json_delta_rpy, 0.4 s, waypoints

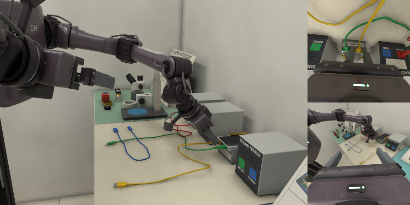R 396 -258 337, 20 92 -34, 97 -24 -7, 110. L 678 108 64, 58 22 -79, -36 93 0, 25. Base. Camera 590 -699 433, -13 95 -30, 99 13 0

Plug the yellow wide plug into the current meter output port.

{"right": {"position": {"x": -0.4, "y": 0.0, "z": 0.1}, "rotation": {"roll": -0.1, "pitch": -0.1, "yaw": 0.0}}, "left": {"position": {"x": -41.1, "y": 22.9, "z": 49.6}, "rotation": {"roll": 0.1, "pitch": 0.0, "yaw": -8.9}}, "base": {"forward": 0.2, "left": 0.0, "turn_left": 0.0}}
